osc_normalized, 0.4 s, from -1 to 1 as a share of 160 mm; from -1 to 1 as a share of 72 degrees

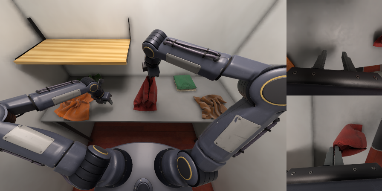R 474 -40 1113, 40 -1 -92, -90 -19 -39, 3. L 435 256 888, 15 -12 -98, -18 -98 9, 41. Base. Head 0 52. Camera 48 1 1469, 61 0 -79, 0 -100 0

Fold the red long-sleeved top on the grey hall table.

[-0.004, -0.072, 0.287, -0.033, -0.063, 0.080, 1.00, 0.000, 0.000, 0.000, 0.000, 0.000, 0.000, 0.25, 0.000, 0.000, 0.000, 0.000, 0.000]
